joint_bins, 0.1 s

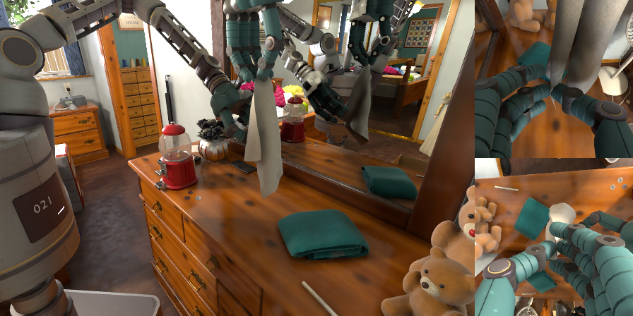R joints -24 54 23 58 138 -87 96, 755 170 486, 10 -10 -99, -66 73 -14, 0, tips 0 -11 231, 37 5 233, 0 16 237, -37 2 232. L joints 61 44 46 111 23 16 -15, 753 247 259, 54 -60 -59, -74 -67 0, 0, tips 0 9 228, 37 -27 235, 0 -16 231, -37 -27 235. Torso joints 226. Camera 748 -547 562, -7 90 -42, 100 7 -1

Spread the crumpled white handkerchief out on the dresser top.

132 126 130 134 127 132 114 0 128 128 128 128 128 128 128 128 128 128 128 128 121 119 120 131 126 128 133 0 128 128 128 128 128 128 128 128 128 128 128 128 128
